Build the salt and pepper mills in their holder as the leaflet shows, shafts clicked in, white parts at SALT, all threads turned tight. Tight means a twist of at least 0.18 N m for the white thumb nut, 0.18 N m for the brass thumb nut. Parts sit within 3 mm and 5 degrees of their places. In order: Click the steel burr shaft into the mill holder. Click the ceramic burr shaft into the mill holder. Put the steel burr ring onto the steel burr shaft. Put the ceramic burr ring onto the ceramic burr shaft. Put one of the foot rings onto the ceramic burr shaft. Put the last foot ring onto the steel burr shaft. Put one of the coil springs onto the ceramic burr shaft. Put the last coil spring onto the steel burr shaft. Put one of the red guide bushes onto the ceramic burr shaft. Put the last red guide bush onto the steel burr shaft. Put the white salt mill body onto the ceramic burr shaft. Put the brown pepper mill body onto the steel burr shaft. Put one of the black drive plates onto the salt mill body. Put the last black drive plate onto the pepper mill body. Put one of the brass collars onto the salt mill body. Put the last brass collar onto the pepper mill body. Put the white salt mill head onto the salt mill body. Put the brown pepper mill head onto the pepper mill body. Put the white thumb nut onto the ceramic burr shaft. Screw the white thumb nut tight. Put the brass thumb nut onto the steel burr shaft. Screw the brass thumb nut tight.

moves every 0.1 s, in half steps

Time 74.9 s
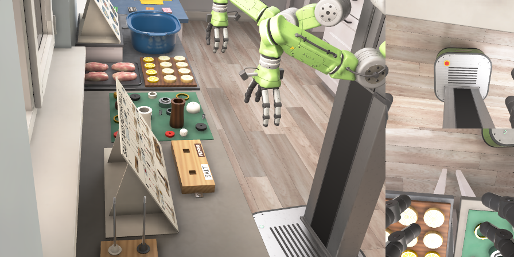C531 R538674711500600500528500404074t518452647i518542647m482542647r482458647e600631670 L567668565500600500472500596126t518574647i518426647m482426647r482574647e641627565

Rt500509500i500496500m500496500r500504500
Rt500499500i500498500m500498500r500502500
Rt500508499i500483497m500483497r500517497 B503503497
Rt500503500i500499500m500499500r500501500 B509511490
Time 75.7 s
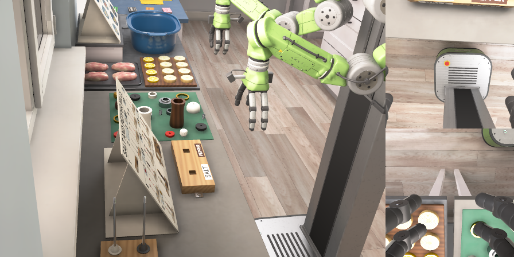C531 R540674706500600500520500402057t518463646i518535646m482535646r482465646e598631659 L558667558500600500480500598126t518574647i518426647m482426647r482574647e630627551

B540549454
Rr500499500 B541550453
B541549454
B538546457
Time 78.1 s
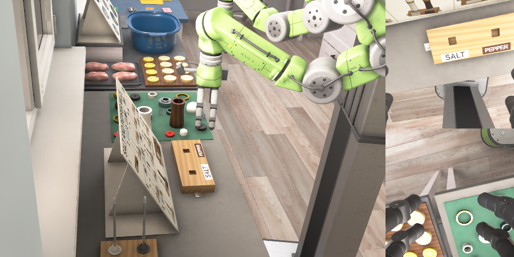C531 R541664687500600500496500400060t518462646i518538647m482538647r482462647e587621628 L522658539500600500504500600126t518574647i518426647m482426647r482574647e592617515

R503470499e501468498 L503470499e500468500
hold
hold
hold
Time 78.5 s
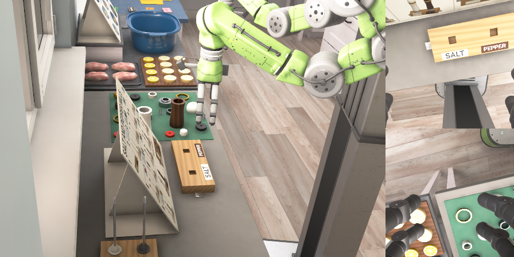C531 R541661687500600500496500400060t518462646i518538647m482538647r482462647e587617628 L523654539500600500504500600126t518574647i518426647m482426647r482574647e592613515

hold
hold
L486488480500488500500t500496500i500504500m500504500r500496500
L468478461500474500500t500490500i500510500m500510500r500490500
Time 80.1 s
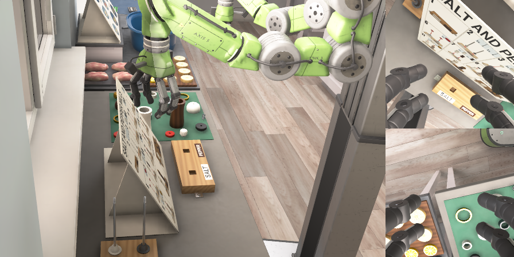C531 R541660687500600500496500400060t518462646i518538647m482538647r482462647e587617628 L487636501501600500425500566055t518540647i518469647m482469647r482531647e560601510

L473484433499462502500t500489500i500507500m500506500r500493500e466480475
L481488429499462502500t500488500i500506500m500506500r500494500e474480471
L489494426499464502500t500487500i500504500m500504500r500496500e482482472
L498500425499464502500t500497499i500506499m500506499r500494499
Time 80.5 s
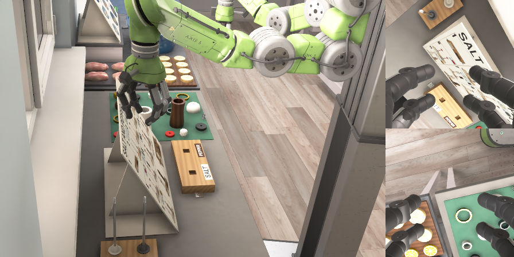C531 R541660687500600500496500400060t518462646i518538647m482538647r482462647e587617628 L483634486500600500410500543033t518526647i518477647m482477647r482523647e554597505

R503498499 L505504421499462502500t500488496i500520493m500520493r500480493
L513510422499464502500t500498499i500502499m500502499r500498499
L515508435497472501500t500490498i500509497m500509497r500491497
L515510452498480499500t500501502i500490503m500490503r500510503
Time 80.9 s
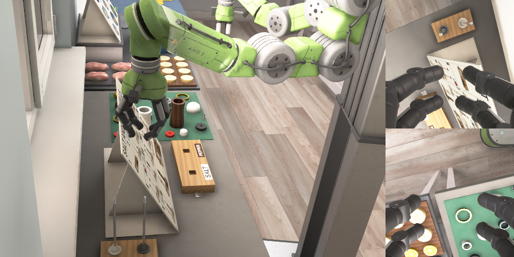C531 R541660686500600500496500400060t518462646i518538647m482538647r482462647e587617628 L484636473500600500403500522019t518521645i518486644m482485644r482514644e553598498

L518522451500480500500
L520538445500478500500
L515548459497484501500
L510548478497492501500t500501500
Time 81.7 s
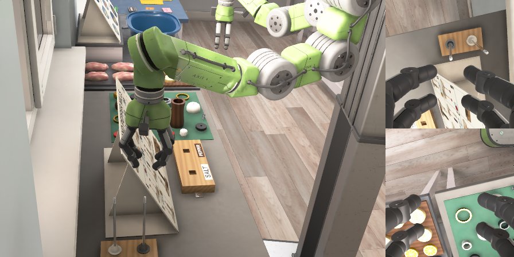C531 R541660686500600500496500400060t518462646i518538647m482538647r482462647e587617628 L488647462500600500400500507028t518522646i518478646m482478646r482522646e554606494

hold
hold
L504498499
hold
hold
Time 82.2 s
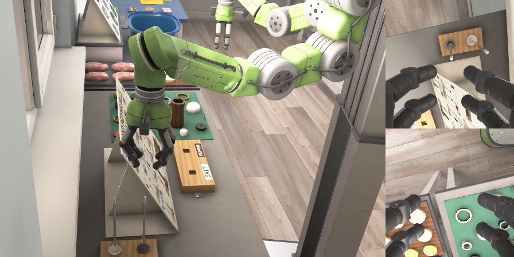C531 R541660686500600500496500400060t518462646i518538647m482538647r482462647e587617628 L488647462500600500400500507028t518522646i518478646m482478646r482522646e554606494

hold
R502502501 L502500501
R502516501e499516502 L502514501e498516499
R502532501e500534500 L502532501e500534500
R503546499e500546500 L502546501e500546500
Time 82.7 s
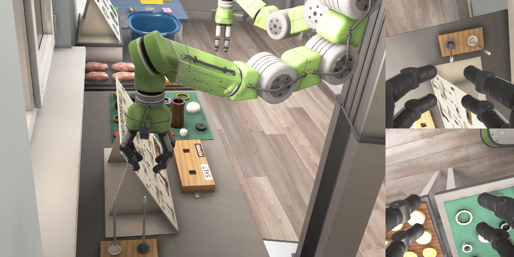C531 R541664686500600500496500400060t518462646i518538647m482538647r482462647e587620628 L488651462500600500400500507028t518522646i518478646m482478646r482522646e554610494

R502548501e500548500 L502548501e500548500
R502544501e500546500 L503544499e500546500
R502530501e499536502 L503530499e498536499
L503512499
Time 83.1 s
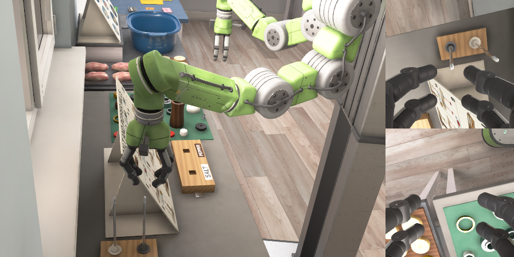C531 R541673687500600500496500400060t518462646i518538647m482538647r482462647e587629628 L488660462500600500400500507028t518522646i518478646m482478646r482522646e554619494

R503502499
hold
hold
L502500501
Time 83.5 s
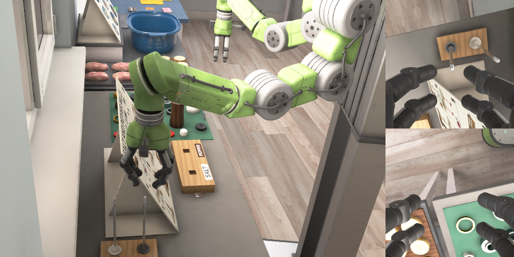C531 R541674686500600500496500400060t518462646i518538647m482538647r482462647e587630627 L488660461500600500400500507028t518522646i518478646m482478646r482522646e554619494

L502504501
L499526504
L498552506
L498576510
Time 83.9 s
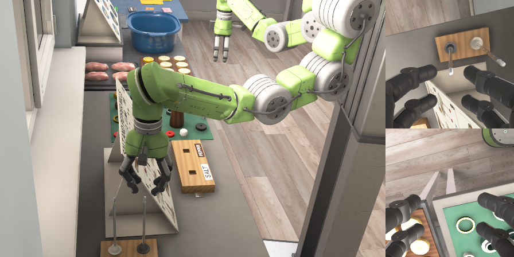C531 R541674686500600500496500400060t518462646i518538647m482538647r482462647e587630628 L487668462500600500400500507028t518522646i518478646m482478646r482522646e554623495

L502590513
L503596514
L503594514
L502586511
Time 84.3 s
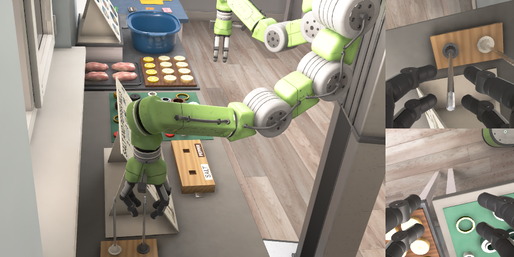C531 R541674686500600500496500400060t518462646i518538647m482538647r482462647e587630628 L487686465501600500400501507028t518522646i518478646m482478646r482522646e557632497

L502574507
L501552503
L502528501
L503510499
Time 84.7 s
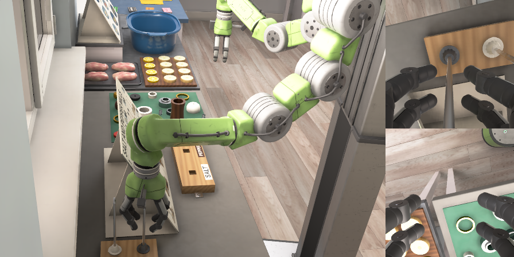C531 R541674686500600500496500400060t518462646i518538647m482538647r482462647e587630627 L487697466500600500400500507028t518522646i518478646m482478646r482522646e557636497

hold
hold
hold
Lt500498500i500502500m500502500r500498500
Lt500495500i500504500m500504500r500496500
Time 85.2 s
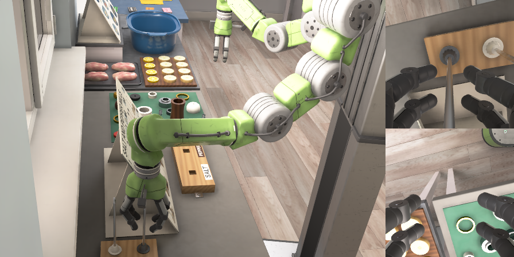C531 R541674686500600500496500400060t518462646i518538647m482538647r482462647e587630628 L487697466500600500400500507027t518522646i518478646m482478646r482522646e558636497

hold
Lt500495500i500504500m500504500r500496500
Lt500495500i500504500m500504500r500496500
Li500504500m500504500r500496500
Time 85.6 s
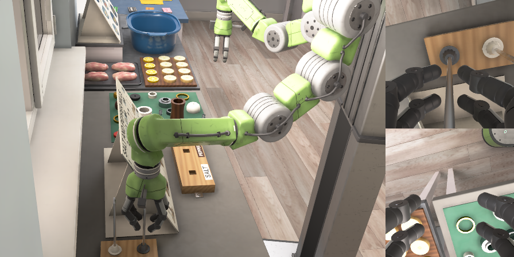C531 R541674687500600500496500400060t518462646i518538647m482538647r482462647e587630628 L487697466500600500400500507015t518515646i518484646m482483646r482516646e558636498

Lt500495500i500504500m500504500r500496500
Lt500495500i500504500m500504500r500496500
Li500504500m500504500r500496500
Lt500495500i500504500m500504500r500496500
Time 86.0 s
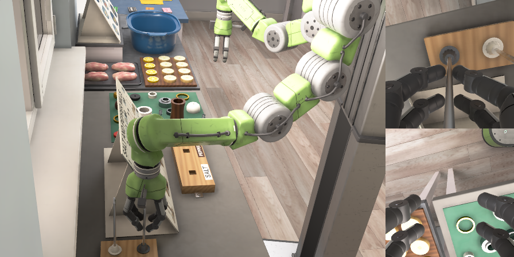C531 R541674686500600500496500400060t518462646i518538647m482538647r482462647e587630628 L487697466500600500400500507005t518510647i518488646m482488646r482512646e558636498

Lt500495500i500504500m500504500r500496500
Lt500501500i500504500m500504500r500496500
Li500499500m500504500r500496500
Lt500501499m500504500r500496500
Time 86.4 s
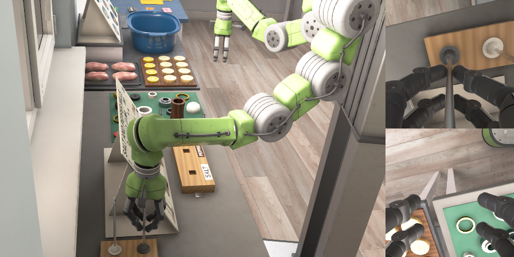C531 R541674686500600500496500400060t518462646i518538647m482538647r482462647e587630628 L487697466500600500400500507005t518510647i518489647m482492646r482508646e558636498

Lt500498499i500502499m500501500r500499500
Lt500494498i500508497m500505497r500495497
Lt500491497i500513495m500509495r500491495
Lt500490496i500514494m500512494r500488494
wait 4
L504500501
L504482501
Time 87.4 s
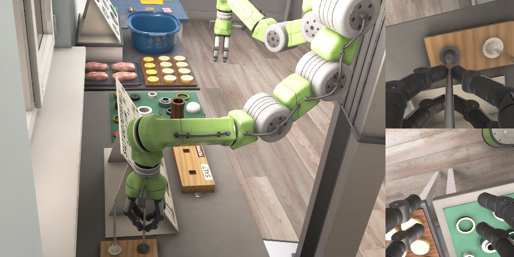C531 R541674686500600500496500400060t518462646i518538647m482538647r482462647e587630628 L487697466500600500400500507001t518508646i518491646m482494645r482506645e558636498

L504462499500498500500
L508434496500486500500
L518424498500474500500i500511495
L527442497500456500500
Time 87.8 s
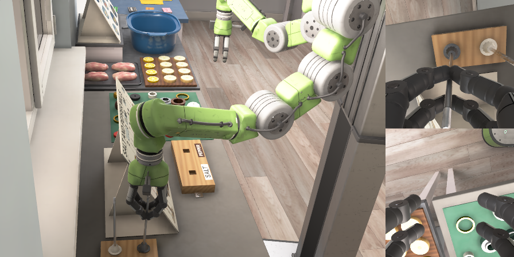C531 R541674686500600500496500400060t518462646i518538647m482538647r482462647e587630627 L489686465499600499400499497000t518504645i518495644m482495645r482505645e559634498

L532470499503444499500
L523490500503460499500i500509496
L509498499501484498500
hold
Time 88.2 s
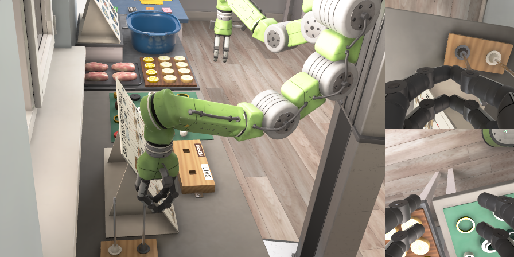C531 R542674686500600500496500400060t518462646i518538647m482538647r482462647e587630628 L493682465500600500404500471000t518506646i518495645m482494645r482505645e561634498

Li500509496
Lt500499499i500501500m500502499r500498499
Lt500500499m500501499r500499499
L503482497t500502500i500498500m500499500r500501500
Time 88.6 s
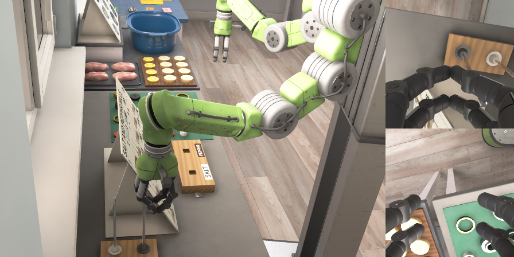C531 R541674686500600500496500400060t518462646i518538647m482538647r482462647e587630628 L493682465500600500404500471000t518507646i518494645m482494646r482506646e561634498

L505462493t500508501i500491501m500492501r500508501
L504442495t500514501i500485501m500485501r500515501
L501432496500502500500t500514501i500485501m500485501r500515501
L495440496500512500500
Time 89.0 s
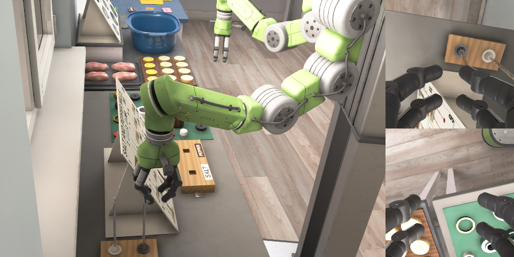C531 R541674686500600500496500400060t518462646i518538647m482538647r482462647e587630628 L493672464500600500404500471021t518519647i518482646m482482646r482518646e560629497

L488462491500524500500t500503500
L483480489500530500500i500499500m500499500
L481488487500532500500r500499500
L483494488500534500500r500499500
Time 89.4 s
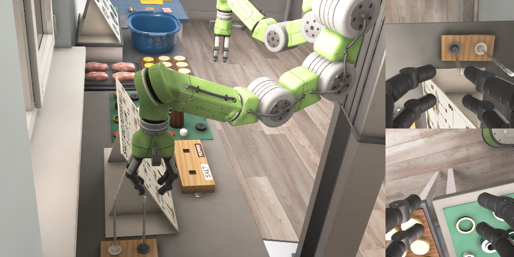C531 R541674686500600500496500400060t518462646i518538647m482538647r482462647e587630628 L490666463500600500401500488029t518522647i518477646m482477647r482523647e556624495

L485496488500532500500
L489496494500522500500
hold
L502498501
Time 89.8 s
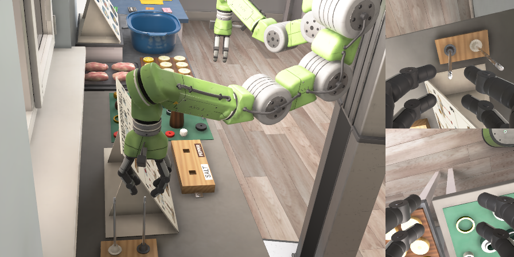C531 R541674686500600500496500400060t518462646i518538647m482538647r482462647e587630627 L487666461500600500400500507029t518522647i518478646m482477647r482522647e554622494

hold
hold
L503514503
L503538510
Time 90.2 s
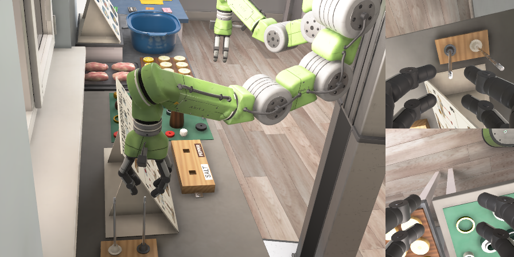C531 R541674686500600500496500400060t518462646i518538647m482538647r482462647e587630627 L487667461500600500400500507029t518522647i518478646m482477647r482522647e554623494

L502560513
L503574516
L503584516
L503586516
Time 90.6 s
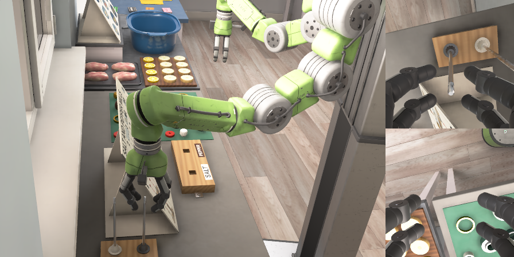C531 R541674686500600500496500400060t518462646i518538647m482538647r482462647e587630628 L488682464501600500400501507029t518522647i518478646m482477647r482522647e556631496

L502576511
L502564505
L504546501
L502528501
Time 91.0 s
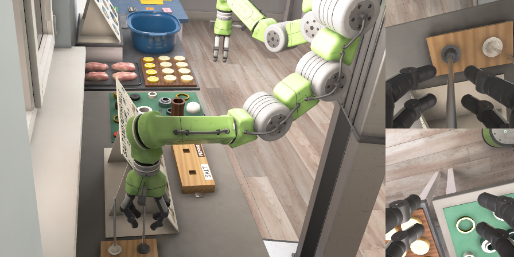C531 R541674686500600500496500400060t518462646i518538647m482538647r482462647e587630627 L488696466501600500400501507029t518522647i518478646m482477647r482522647e557636497

L502512501
hold
hold
hold
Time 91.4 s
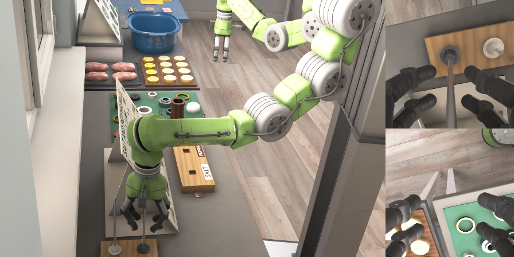C531 R542674687500600500496500400060t518462646i518538647m482538647r482462647e587630628 L487697466500600500400500507029t518522647i518478646m482477647r482522647e558636497

Lt500496500i500503500m500504500r500496500
Lt500495500i500505500m500505500r500495500
Lt500495500m500505500r500495500
Lt500495500i500505500m500505500r500495500
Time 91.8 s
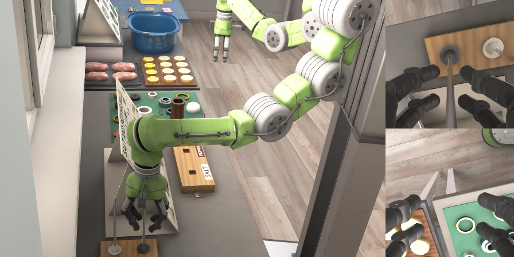C531 R541674686500600500496500400060t518462646i518538647m482538647r482462647e587630628 L487697466500600500400500507020t518517647i518482646m482482647r482517647e558636497

Lt500495500i500505500m500505500r500495500
Lt500495500i500505500m500505500r500495500
Lt500495500i500505500m500505500r500495500
Lt500495500i500505500m500505500r500494500
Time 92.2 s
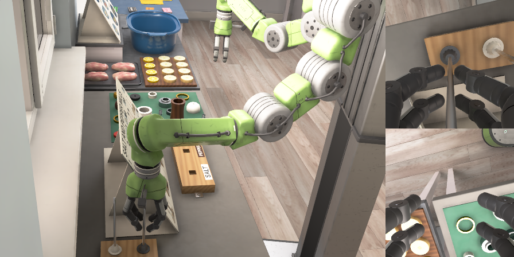C531 R541674686500600500496500400060t518462646i518538647m482538647r482462647e587630628 L487697466500600500400500507008t518511647i518487646m482488647r482512647e558636497

Lt500495500i500505500m500505500r500494500
Lt500495500i500505500m500506500r500494500
Lt500500499i500505500m500506500r500495500
Lt500497499i500503499m500503499r500497499
Lt500493497i500508496m500506496r500493496
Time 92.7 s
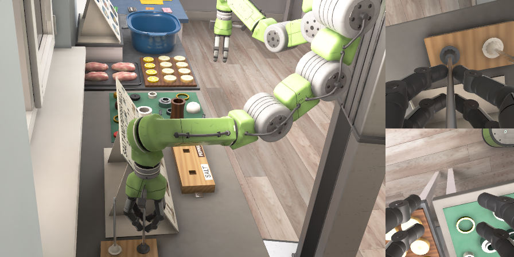C531 R541674686500600500496500400060t518462646i518538647m482538647r482462647e587630628 L487697466500600500400500507003t518509647i518491647m482493647r482506647e558636497

Lt500489496i500512494m500511494r500488494
Lt500489495i500513493m500512493r500487493
Li500513494m500512494r500488494
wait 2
L504496499
L504488499
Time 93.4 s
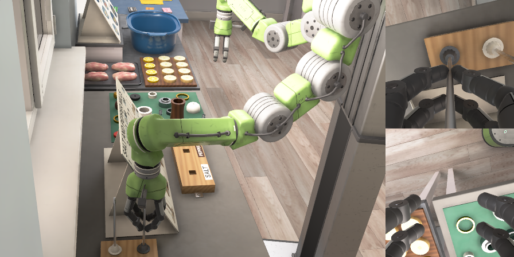C531 R541674686500600500496500400060t518462646i518538647m482538647r482462647e587630628 L488697466500600500400500507001t519508647i518491646m482494646r482505646e558636498

L503476499
L502464501
L502456501
L503450499500498500500
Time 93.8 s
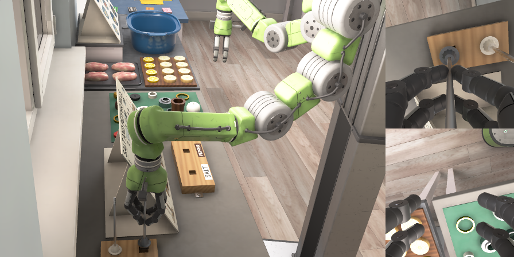C531 R541674686500600500496500400060t518462646i518538647m482538647r482462647e587630627 L488692466500600500400500507001t518508647i518491646m482494646r482505646e558635497

L509452499500488500500
L517460500500474500500
L529476498500456500500
L535488498500442500500
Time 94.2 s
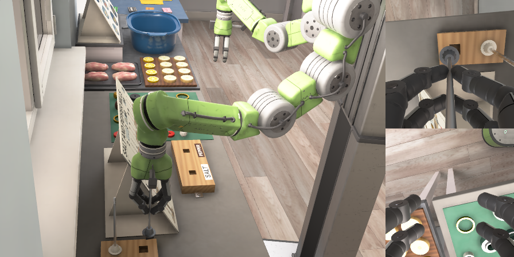C531 R541674686500600500496500400060t518462646i518538647m482538647r482462647e587630628 L491683465499600499401499488001t518508647i518491646m482494646r482505646e560633498

L544498503503432499500
L548502513503426499500
L554504532501424498500
L557504555501424498500
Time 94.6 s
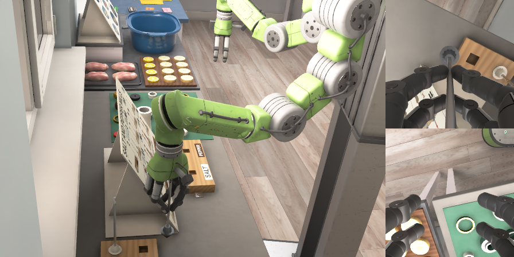C531 R541674686500600500496500400060t518462646i518538647m482538647r482462647e587630628 L500683468499600500420500440001t518508647i518491646m482494646r482505646e568638501

L554502579500434500500
L549500599500448500500
L542498607501462498500
L534498610501474498500
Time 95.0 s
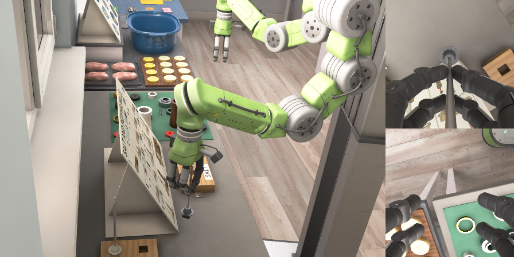C531 R541674686500600500496500400060t518462646i518538647m482538647r482462647e587630628 L510683484499600499448499415001t518508647i518491646m482494646r482505646e582642510

L527498612501480498500
L523498613503484499500e532500516
L518498615503484499500e521498512
L512500615503484499500e510498508
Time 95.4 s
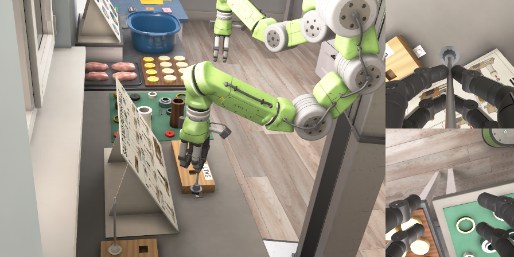C531 R541674687500600500496500400060t518462646i518538647m482538647r482462647e587630628 L516682511500600498463498407001t518508647i518491646m482494646r482505646e589643514

L505502617503484499500e499500508
L500502617503484499500e486500510
L492502616504482501500e473502516
L486504614504482501500e462506522
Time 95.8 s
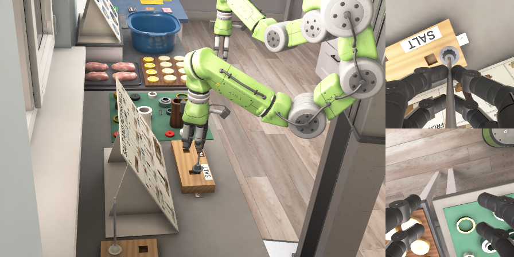C531 R541674687500600500496500400060t518462646i518538647m482538647r482462647e587630628 L516683535500600499476499403001t518508647i518491646m482494646r482505646e587643516

L482504615502484501500
L480504614503484499500
L479506610504484499500
L483510600504486501500
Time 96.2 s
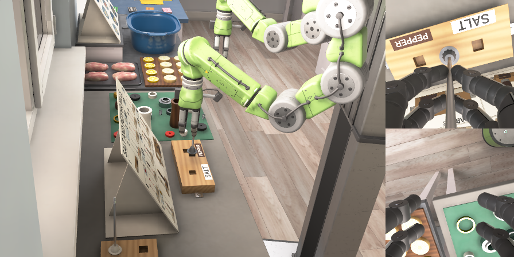C531 R541674687500600500496500400060t518462646i518538647m482538647r482462647e587630628 L512685558501600499489499401001t518508647i518491646m482494646r482505646e576644524

L487516578502490501500
L491520554502494501500
L496514528
hold
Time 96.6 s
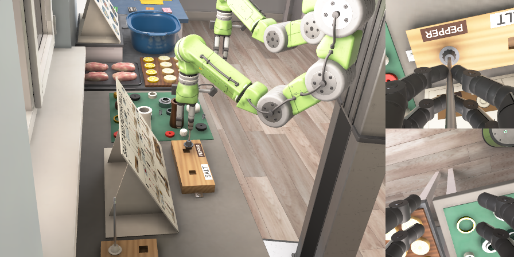C531 R541674687500600500496500400060t518462646i518538647m482538647r482462647e587630628 L510688571501600499495499400000t519506646i518494645m482494646r482505646e571645530

hold
hold
L501500498
Lm500511495
